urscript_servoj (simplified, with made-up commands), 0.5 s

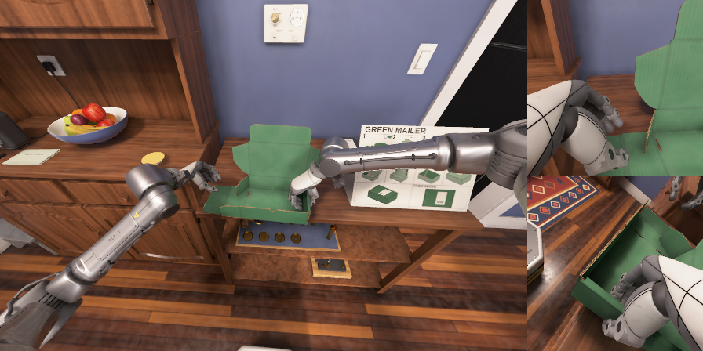R joints 85 52 -93 108 97 -47 -23, 611 -112 829, 0 -24 -97, -1 97 -24, 19, tips 16 33 134, 24 68 134, 6 67 134, -11 67 131. L joints 17 44 -19 129 32 -66 68, 629 211 901, 20 -57 -80, -98 -15 -14, 32, tips 15 -27 134, 25 -75 136, 7 -75 135, -12 -75 131. Torso joints 657. Base. Camera 166 6 1365, 74 5 -67, 7 -100 0
right: servoj([1.4801, 0.9150, -1.6257, 1.8934, 1.6983, -0.8236, -0.3988])
right: rq_move(209)
right: set_thumb([0.016, 0.033, 0.134])
right: set_index([0.024, 0.068, 0.134])
right: set_middle([0.006, 0.067, 0.134])
right: set_ring([-0.011, 0.067, 0.131])
left: servoj([0.3020, 0.7596, -0.3305, 2.2576, 0.5666, -1.1440, 1.1911])
left: rq_move(176)
left: set_thumb([0.015, -0.027, 0.134])
left: set_index([0.025, -0.075, 0.136])
left: set_middle([0.007, -0.075, 0.135])
left: set_ring([-0.012, -0.075, 0.131])
set_torso([0.657])
set_base([0.000, 0.000, 0.0000])

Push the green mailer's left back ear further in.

right: servoj([1.4840, 0.9032, -1.6240, 1.8948, 1.6909, -0.8227, -0.3812])
right: rq_move(180)
right: set_thumb([0.014, 0.027, 0.134])
right: set_index([0.025, 0.074, 0.135])
right: set_middle([0.007, 0.076, 0.135])
right: set_ring([-0.012, 0.075, 0.131])
left: servoj([0.3068, 0.7560, -0.3352, 2.2568, 0.5571, -1.1542, 1.1972])
left: rq_move(177)
left: set_index([0.025, -0.074, 0.135])
set_base([0.000, 0.000, 0.0002])
